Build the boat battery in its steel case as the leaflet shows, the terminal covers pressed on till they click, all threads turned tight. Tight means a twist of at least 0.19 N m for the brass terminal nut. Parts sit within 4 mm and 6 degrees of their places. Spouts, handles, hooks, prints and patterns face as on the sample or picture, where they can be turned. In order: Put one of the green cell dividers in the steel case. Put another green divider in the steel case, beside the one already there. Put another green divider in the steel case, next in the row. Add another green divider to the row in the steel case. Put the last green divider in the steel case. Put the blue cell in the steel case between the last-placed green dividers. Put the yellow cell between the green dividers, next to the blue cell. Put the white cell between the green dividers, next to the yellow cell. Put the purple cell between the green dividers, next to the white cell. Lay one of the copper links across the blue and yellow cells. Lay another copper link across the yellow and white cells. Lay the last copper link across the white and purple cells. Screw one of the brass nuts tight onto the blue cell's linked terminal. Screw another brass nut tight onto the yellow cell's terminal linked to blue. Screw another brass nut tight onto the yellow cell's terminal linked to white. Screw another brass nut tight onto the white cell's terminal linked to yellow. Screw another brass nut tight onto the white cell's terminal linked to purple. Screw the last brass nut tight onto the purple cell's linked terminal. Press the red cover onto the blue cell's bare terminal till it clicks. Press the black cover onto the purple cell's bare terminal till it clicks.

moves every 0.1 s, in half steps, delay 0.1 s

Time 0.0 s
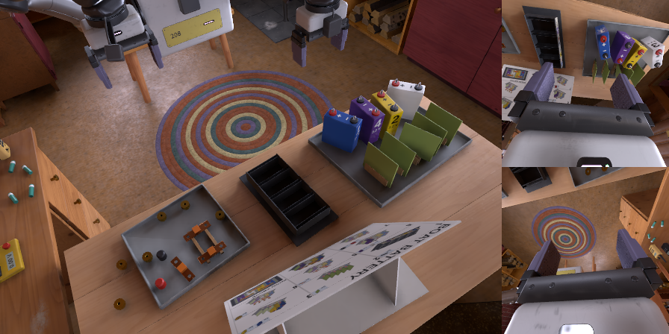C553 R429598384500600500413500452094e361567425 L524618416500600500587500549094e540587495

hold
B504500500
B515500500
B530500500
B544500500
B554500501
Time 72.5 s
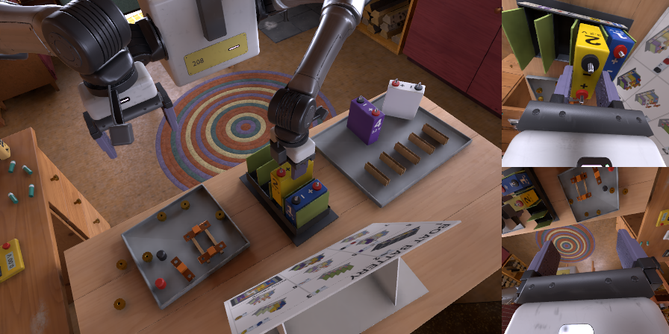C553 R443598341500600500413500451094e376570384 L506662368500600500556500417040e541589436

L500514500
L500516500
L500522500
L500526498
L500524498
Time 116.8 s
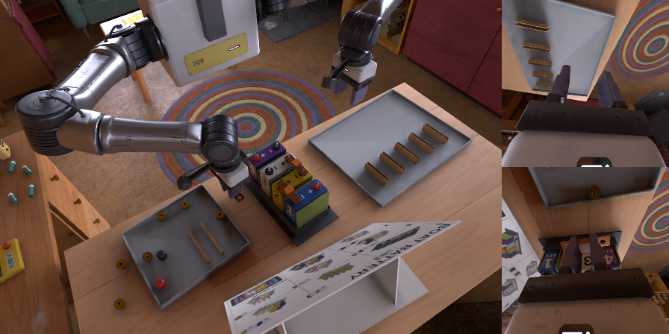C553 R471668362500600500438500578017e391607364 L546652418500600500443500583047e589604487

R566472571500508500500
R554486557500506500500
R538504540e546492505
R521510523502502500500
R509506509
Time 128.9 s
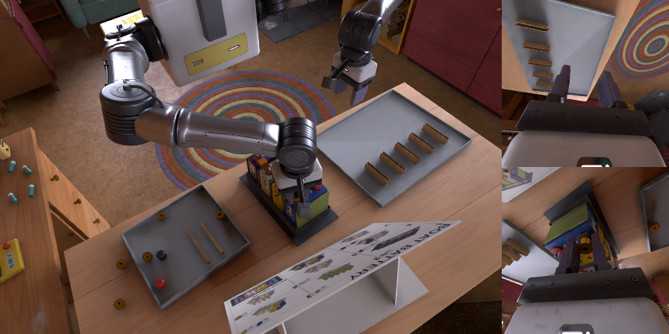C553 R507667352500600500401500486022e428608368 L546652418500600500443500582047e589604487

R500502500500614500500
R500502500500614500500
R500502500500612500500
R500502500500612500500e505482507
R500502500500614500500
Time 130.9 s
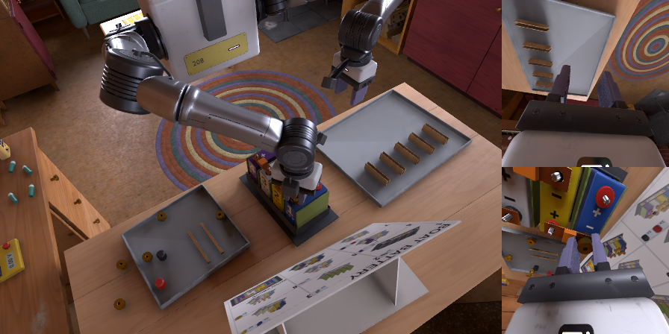C553 R507667352500600500591500459022e432595373 L546652418500600500443500583047e589604487

R500502500500498500510
R500502500500498500508
hold
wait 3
R500498500500484500500
R500500500500456500500
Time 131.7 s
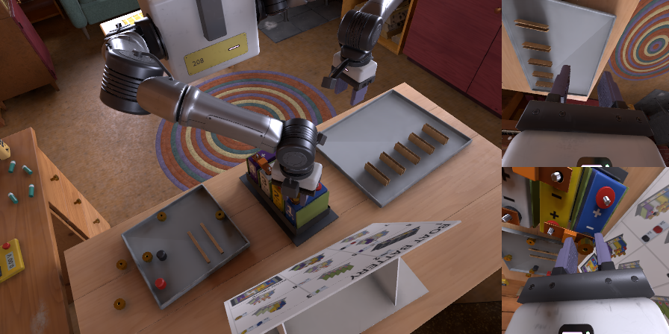C553 R507667352500600500592500460030e432595373 L546652418500600500443500583047e589604487

R500500500500426500500
R502500500500404500500
R500500500500392500500
R500500500500388500500
R500500500500388500500
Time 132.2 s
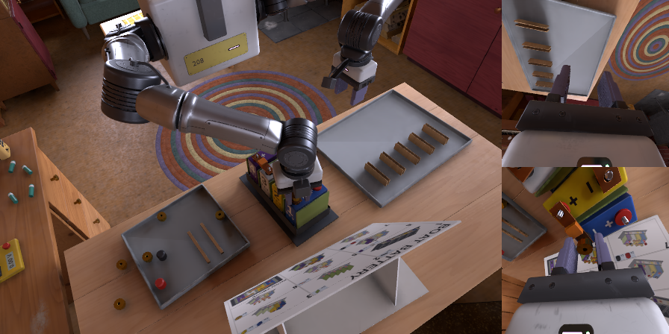C553 R507667352500600500596500528030e431599371 L546652418500600500443500583047e589604487

R500500500500388500500
R500500500500386500500e493514495
R500500500500386500500
R500500500500386500500
R500500500500388498500
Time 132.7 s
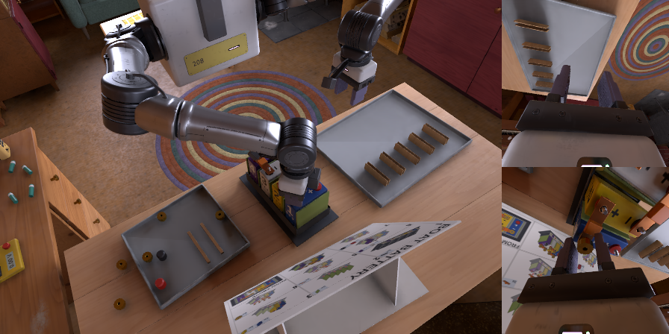C553 R507667352500600500513500599030e429605369 L546652418500600500443500583047e589604487

R500500500500388500500
R500500500500386500500e496508497
R500500500500386500500
R500500500500388500500
R500500500500388500500
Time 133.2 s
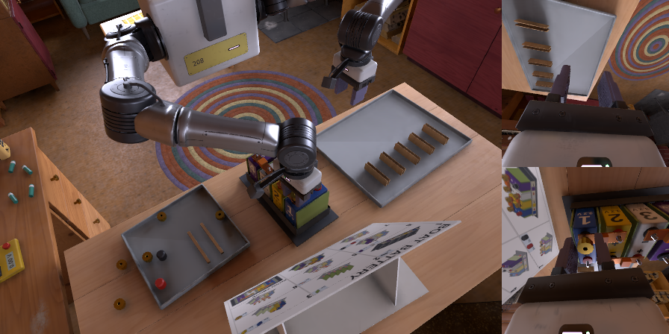C553 R507667352500600500421500561030e427609367 L546652418500600500443500583047e589604487

R500500500500388500500
R500500500500386500500
R500500500500386500500e498510498
R500500500500388500500
R500500500500388500500
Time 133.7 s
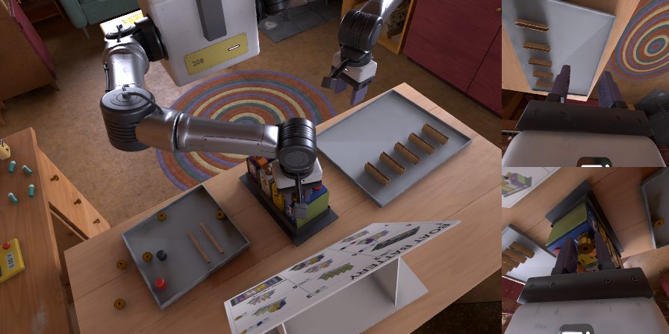C553 R507667352500600500404500472030e427612367 L546652418500600500443500583047e589604487

R500500500500396500500
R500500500500412500500
R500500500500440500500e502500500
R500500500500472500500
hold
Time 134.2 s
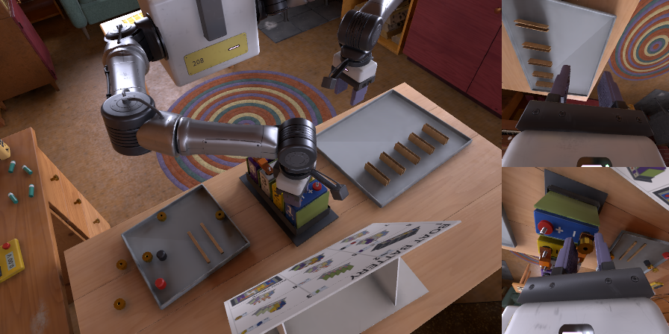C553 R507667352500600500457500410030e427614366 L546652418500600500443500583047e589604487

hold
R500502500500502500470
hold
hold
hold
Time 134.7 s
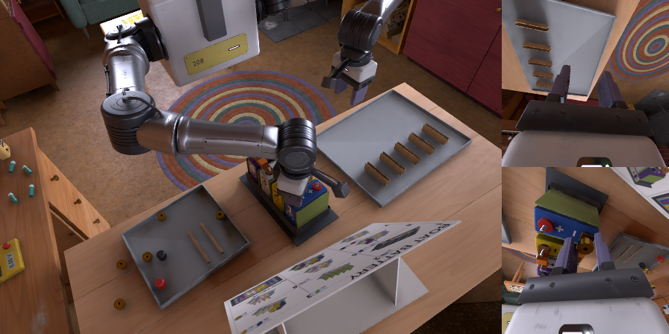C553 R507667352500600500459500409030e427614366 L546652418500600500443500582047e589604487

hold
hold
R500500500500504500500
R500500500500528500500
R500500500500558500500
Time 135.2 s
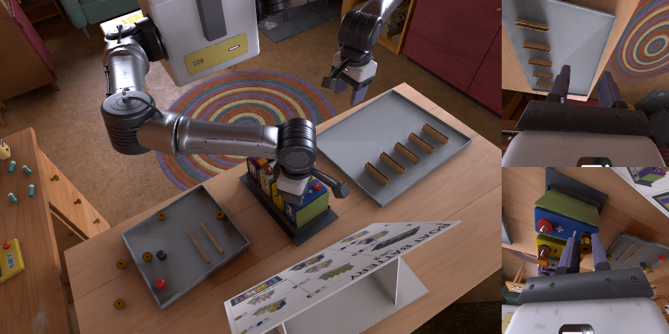C553 R507667352500600500456500410022e427614366 L546652418500600500443500583047e589604487

R500500500500586500500
R500500500500604500500
R500500500500610500500e504486503
R500500500500612500500
R500500500500614500500
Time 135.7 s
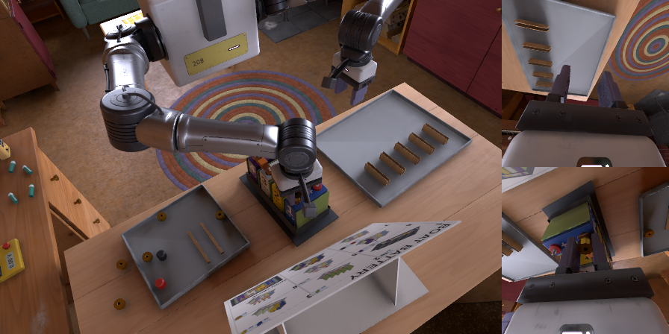C553 R507667352500600500403500475022e427612367 L546652418500600500443500583047e589604487

R500500500500614500500
R500500500500614500500e503482505
R500500500500612500500
R500500500500612500500
R500500500500614500500
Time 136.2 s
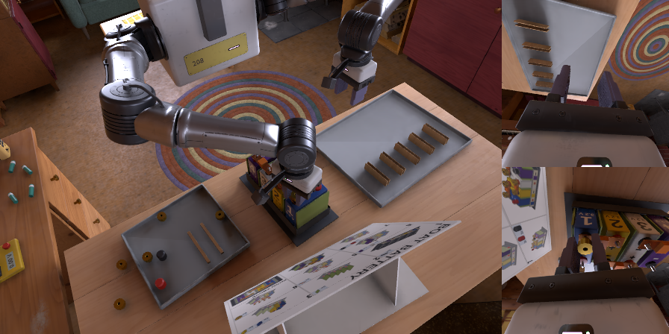C553 R507667352500600500430500571022e428608368 L546652418500600500443500583047e589604487

R500500500500614500500
R500500500502612500500
R500500500502612500500e507480507
R500500500500614500500
R500500500500614500500
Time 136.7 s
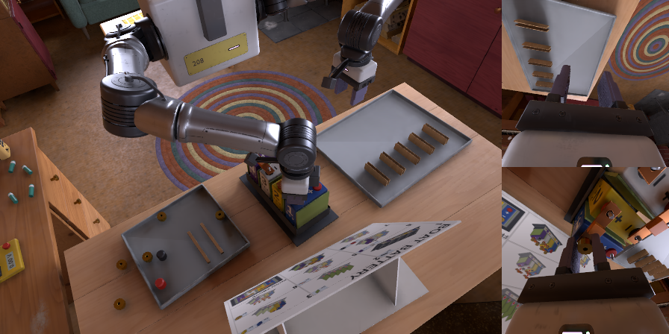C553 R507667352500600500527500596022e429605369 L546652418500600500443500582047e589604487

R500500500500614500500
R500500500500612500500
R500500500500612500500
R500500500500614500500e510476512
R500500500500612500500
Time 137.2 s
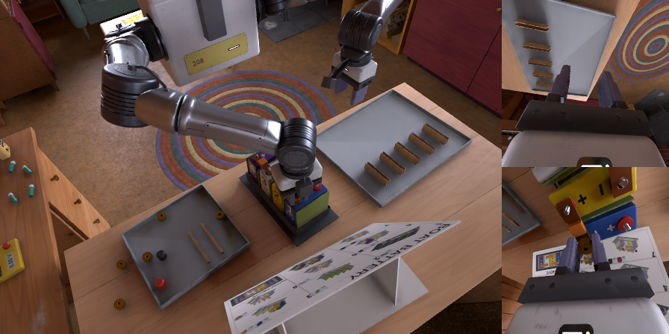C553 R507667352500600500597500525022e430600371 L546652418500600500443500582047e589604487

R500500500500596500500
R500500500500576500500
R500500500500544500500
hold
hold
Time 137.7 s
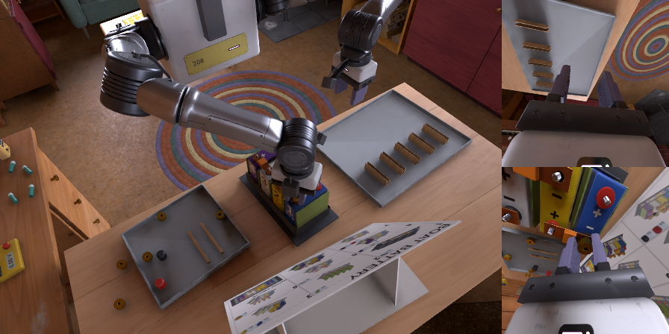C553 R507667352500600500591500459022e432596373 L546652418500600500443500582047e589604487

hold
R500500500500500500510
R500500500500500500508
hold
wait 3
R500500500500484500500
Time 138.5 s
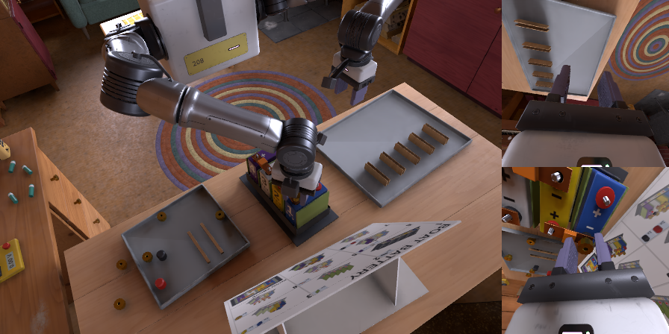C553 R507667352500600500591500459030e432596373 L546652418500600500443500583047e589604487

R500500500500456500500
R500500500500426500500
R500500500500404500500
R500500500500392500500
R500500500500388500500
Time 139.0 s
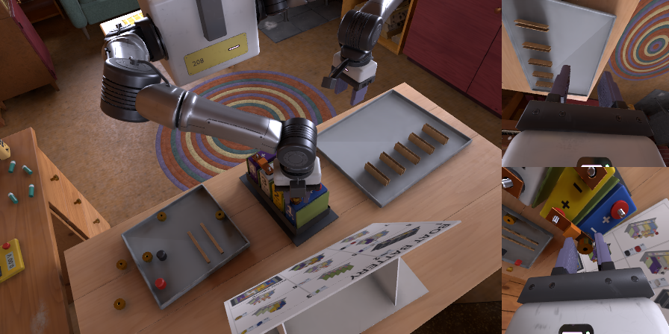C553 R507667352500600500600500508030e431599371 L546652418500600500443500583047e589604487

R500502500500388500500e495516493
R500500500500388500500
R500500500500386500500
R500500500500386500500
R500500500500388500500
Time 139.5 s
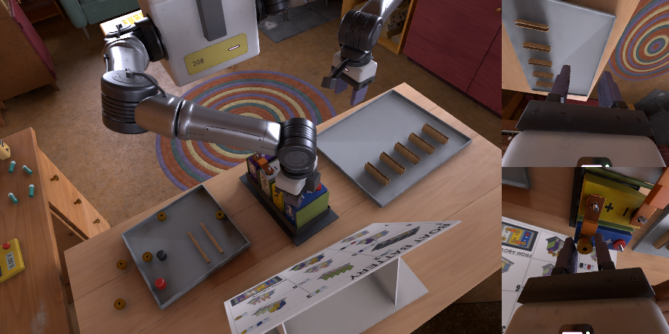C553 R507667352500600500543500590030e429604369 L546652418500600500443500583047e589604487

R500500500500388500500e497512495
R500500500500386500500
R500500500500386500500
R500502500500388500500
R500500500500388500500
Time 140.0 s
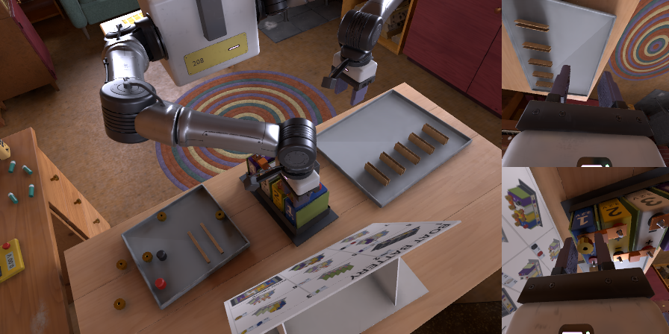C553 R507667352500600500444500583030e428608368 L546652418500600500443500583047e589604487

R500500500500388500500e500508498
R500500500500386500500
R500500500500386500500
R500500500500386500500
R500500500500388500500
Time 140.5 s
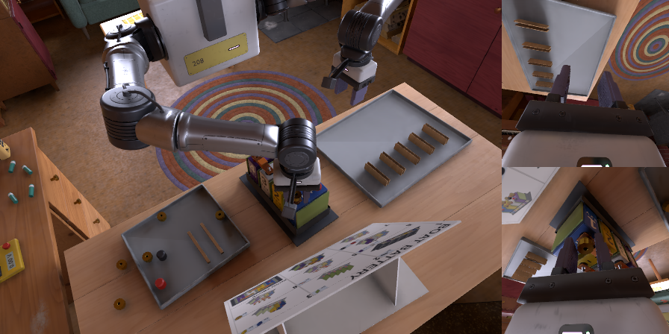C553 R507667352500600500400500493030e427611367 L546652418500600500443500583047e589604487

R500500500500388500500
R500500500500396500500e498504500
R500500500500412500500
R500500500500440500500
R500500500500472500500
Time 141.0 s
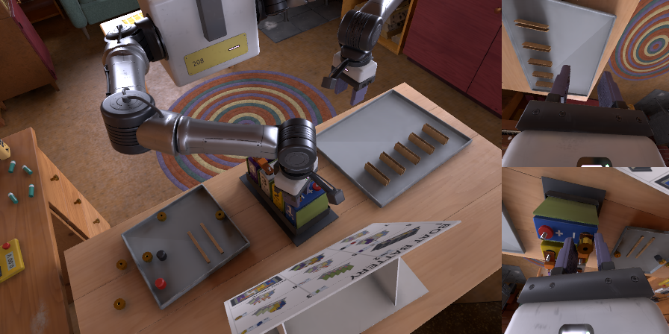C553 R507667352500600500449500414030e427614366 L546652418500600500443500583047e589604487

hold
hold
R500500500500502500470
hold
hold
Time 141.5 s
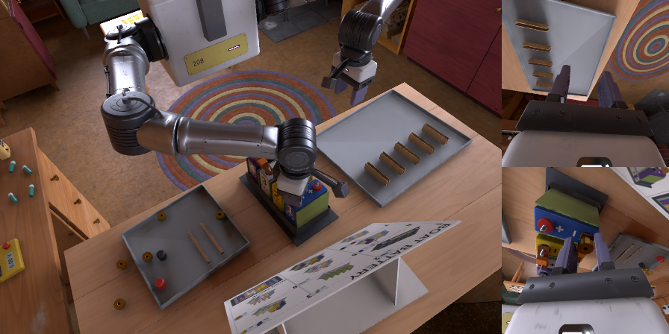C553 R507667352500600500459500409030e427614366 L546652418500600500443500583047e589604487

hold
hold
hold
R500500500500504500500
R500500500500528500500
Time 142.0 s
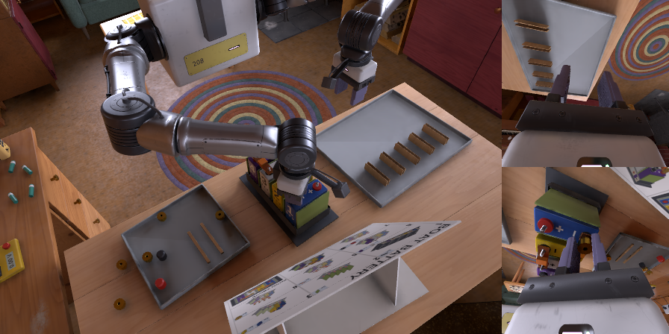C553 R507667352500600500459500409022e427614366 L546652418500600500443500583047e589604487

R500500500500558500500
R500500500500586500500
R500500500500604500500
R500500500500612500500e506484503
R500500500500612500500
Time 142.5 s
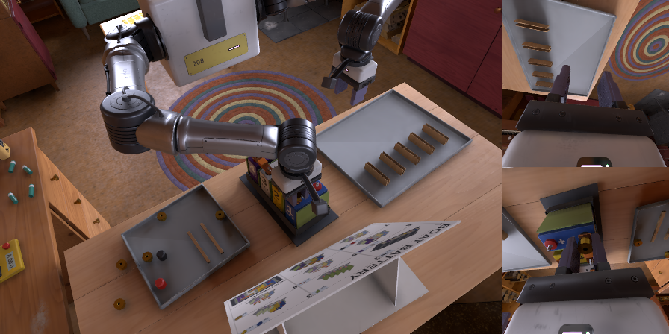C553 R507667352500600500406500466022e427612367 L546652418500600500443500583047e589604487

R500500500500612500500
R500500500500614500500
R500500500500614500500
R500500500500612500500e503484505
R500500500500612500500
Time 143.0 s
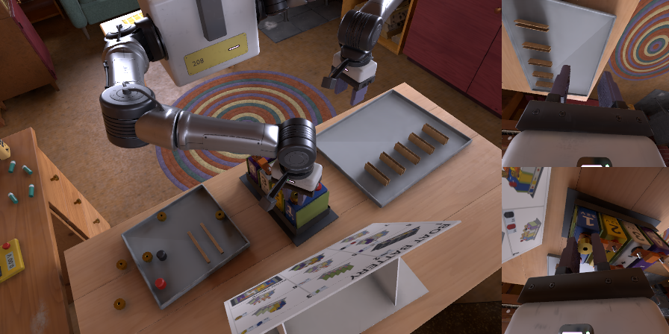C553 R507667352500600500423500564022e427609367 L546652418500600500443500583047e589604487

R500500500500614500500
R500500500500614500500
R500500500500614500500e505484505
R500500500500612500500
R500502500500612500500
